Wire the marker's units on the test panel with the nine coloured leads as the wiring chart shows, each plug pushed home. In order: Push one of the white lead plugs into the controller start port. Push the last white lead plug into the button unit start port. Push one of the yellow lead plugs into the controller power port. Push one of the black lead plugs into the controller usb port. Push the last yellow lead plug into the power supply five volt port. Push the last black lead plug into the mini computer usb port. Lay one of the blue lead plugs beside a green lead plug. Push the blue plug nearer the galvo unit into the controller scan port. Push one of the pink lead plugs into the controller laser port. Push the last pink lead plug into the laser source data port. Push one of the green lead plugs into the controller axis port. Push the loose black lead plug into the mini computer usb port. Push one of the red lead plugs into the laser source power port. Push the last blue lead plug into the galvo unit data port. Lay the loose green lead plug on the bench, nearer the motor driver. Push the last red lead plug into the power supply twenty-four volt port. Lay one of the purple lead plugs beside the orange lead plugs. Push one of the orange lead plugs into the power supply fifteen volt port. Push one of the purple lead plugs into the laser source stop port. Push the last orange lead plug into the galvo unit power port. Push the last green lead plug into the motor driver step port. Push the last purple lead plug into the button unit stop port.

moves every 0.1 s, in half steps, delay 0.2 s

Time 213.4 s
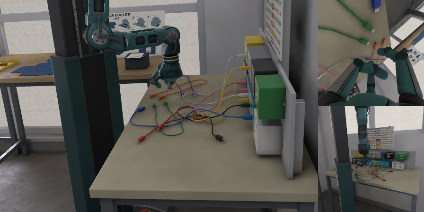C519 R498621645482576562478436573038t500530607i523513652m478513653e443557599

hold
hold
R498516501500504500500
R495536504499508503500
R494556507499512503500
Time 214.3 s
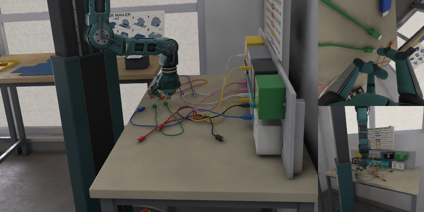C519 R497635647487576563486436575038t500529607i523513652m478513653e445557599

R499516498
hold
hold
R500500500
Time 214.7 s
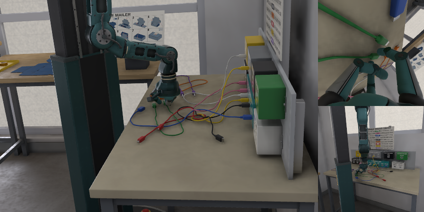C519 R497639647488577563486436576038t500530607i523513652m478513653e446557599

hold
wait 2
Ri491495501m509495500
Ri484491495m517490494
Ri483490493m517490492
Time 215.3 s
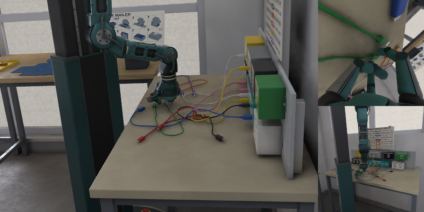C519 R497639647488577563486436576037t500529607i522513652m478513653e446557599

Ri482489489m518489489
Ri482489488m518490488
hold
Rm518490488
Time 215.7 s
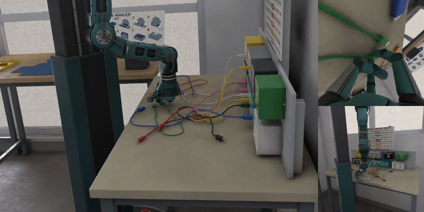C519 R497639647488577563486436576024t500529607i514508651m487508650e446557599

hold
hold
R501476497500502500500
R508450492500508500500
R524430475501530502500
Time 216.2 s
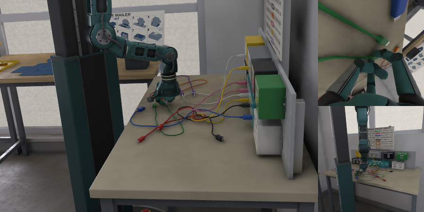C519 R497639647488577563486436576023t500529607i514508651m487507650e445557599

R540422457501550502500
R551430441500562500500
R555444431500564500500
R560460420500564500500
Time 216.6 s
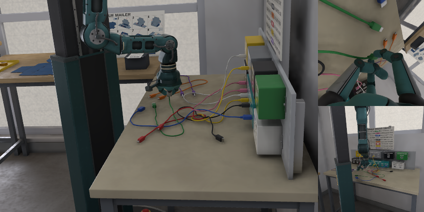C519 R504624640504577564506436577024t500530607i514508651m487507650e439556599

R562472417500564500500
R562478415500564500500
R560482416500564500500
R554488423498564501500
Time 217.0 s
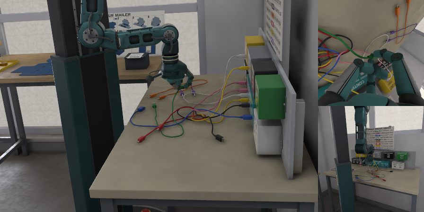C519 R515616626530577557536436568023t500529607i514508651m487507650e439556603

R546494430498566501500
R537500439500566500500
R532504443499564498500
R531506445497564499500
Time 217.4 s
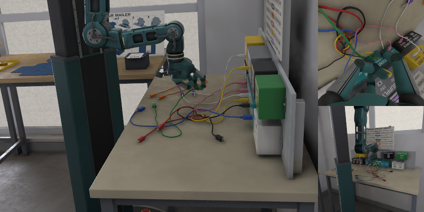C519 R529614607554577534566436540024t500529607i514508651m487507650e444557605

R533510449498564501500
R549522457500560500500
R568536467500552500500
R582554484500534500500
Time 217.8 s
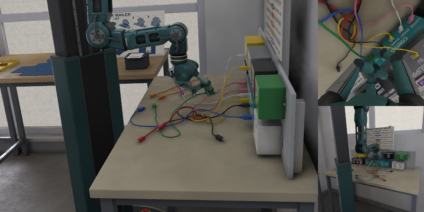C519 R536616595564577505577436506024t500529607i514508651m487507650e450557604

R585562501500518500500
R566558513499506498500
R545544518499498498500
R523528514501496497500
